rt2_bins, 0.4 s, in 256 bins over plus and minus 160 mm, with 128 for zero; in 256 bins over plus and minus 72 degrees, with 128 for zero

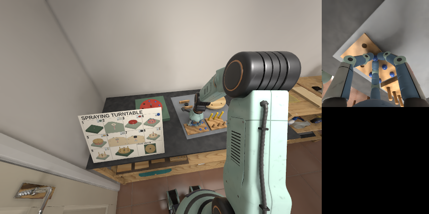R 442 -89 30, 0 0 -100, 40 -92 0, 11, tips 0 -13 146, 12 7 146, -12 7 146. Base. Camera 50 199 692, 66 -10 -74, -14 -99 0

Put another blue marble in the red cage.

0 128 128 140 128 128 128 255 128 128 128 128 128 128 127 128 128 128 128 128
